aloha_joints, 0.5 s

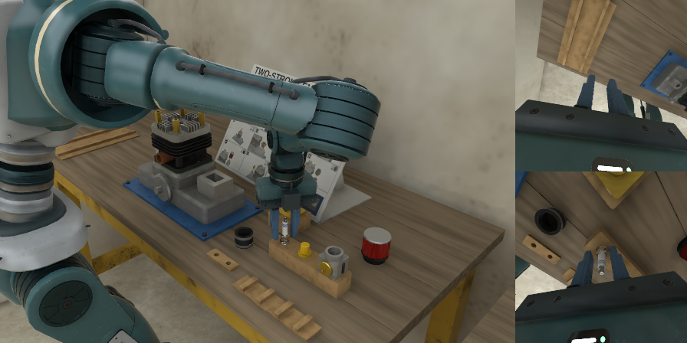R joints 76 63 -110 117 68 -64 0, 350 -275 62, 0 0 -100, 86 -50 0, 28. L joints 102 99 -97 115 -89 95 -150, 315 471 261, 1 -1 -100, 23 -97 1, 22. Torso joints 436. Base. Camera -237 -821 619, 61 65 -46, 73 -69 0
[1.783, 1.729, -1.697, 2.014, -1.556, 1.653, -2.627, 0.20, 1.328, 1.104, -1.928, 2.042, 1.184, -1.122, 0.002, 0.25, 0.436, 0.000, 0.000, 0.000]

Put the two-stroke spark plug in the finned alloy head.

[1.784, 1.729, -1.697, 2.014, -1.556, 1.654, -2.627, 0.20, 1.320, 1.102, -1.931, 2.036, 1.175, -1.112, 0.004, 0.00, 0.436, 0.000, 0.000, 0.000]
